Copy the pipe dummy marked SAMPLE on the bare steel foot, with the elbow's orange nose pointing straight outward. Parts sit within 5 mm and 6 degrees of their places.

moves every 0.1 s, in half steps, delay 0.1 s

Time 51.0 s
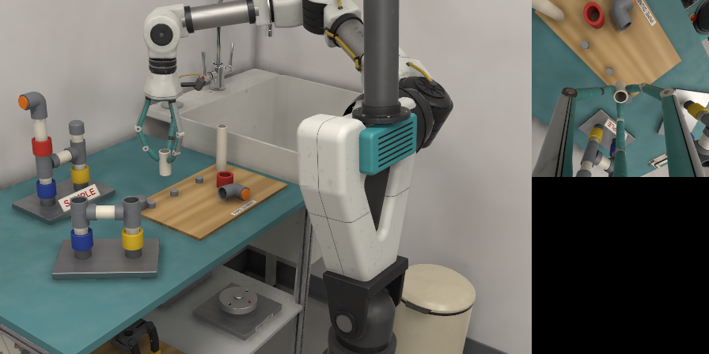C525 R450659606500600500472500404020t500484698i514509698m486508698e536573624

R487454377
R486454379
R486454379
R485452377
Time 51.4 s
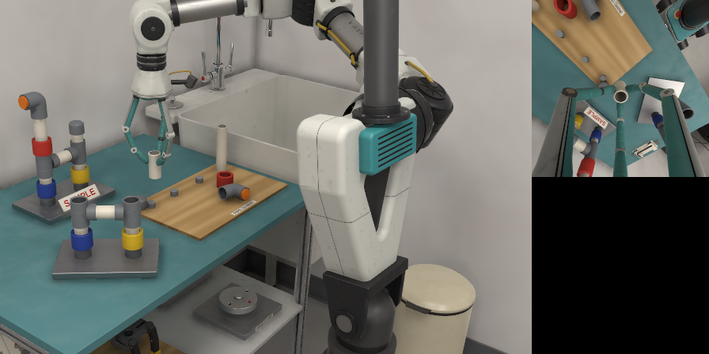C525 R447651585500600500472500404020t500484698i514509698m486508698e528567618

R485452377e454466448
R487456377e453464442
R488462378
R487476391
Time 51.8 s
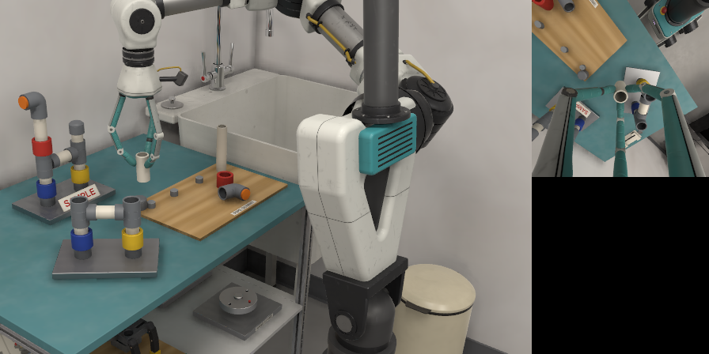C525 R444642561500600500472500404020t500484698i514509698m486508698e518559606

R488492409
R493506440498500500500
R497514466
R500512488
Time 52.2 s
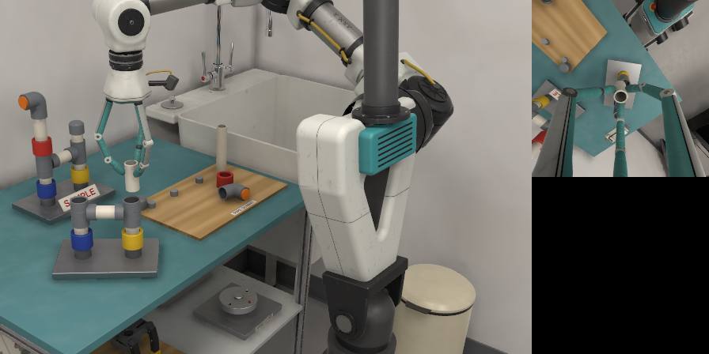C525 R442641547501600500472500404020t500484698i514509698m486508698e512558600

hold
hold
hold
R501504496498500500500
